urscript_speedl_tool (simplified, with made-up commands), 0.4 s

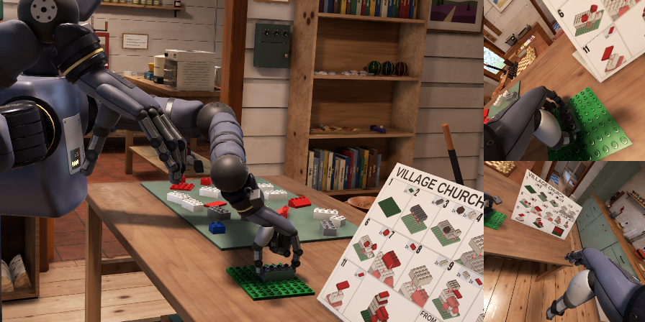R -134 187 851, 0 100 0, 100 0 -2, 96, tips 15 -12 123, 21 106 124, 4 106 125, -13 107 122, -28 104 102. L 94 466 1270, 0 100 -2, -94 0 -35, 37, tips 14 -13 124, 14 -84 125, 6 -45 63, -10 -43 56, -22 -42 51. Base. Camera 1295, 1 19 98, 100 -5 0

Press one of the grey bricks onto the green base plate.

right: speedl(in_tool([0.000, 0.000, 0.000, 0.00, 0.00, 0.00]), a=5)
right: rq_move(0)
right: set_thumb([0.000, 0.000, 0.000])
right: set_index([0.000, 0.000, 0.000])
right: set_middle([0.000, 0.000, 0.000])
right: set_ring([0.000, 0.000, 0.000])
right: set_little([0.000, 0.000, 0.000])
left: speedl(in_tool([-0.001, -0.002, 0.047, -0.07, 0.00, 0.00]), a=5)
left: rq_move(197)
left: set_thumb([0.000, 0.000, 0.000])
left: set_index([0.000, 0.000, 0.000])
left: set_middle([0.000, 0.000, 0.000])
left: set_ring([0.000, 0.000, 0.000])
left: set_little([0.000, 0.000, 0.000])
set_base([0.000, 0.000, 0.000])
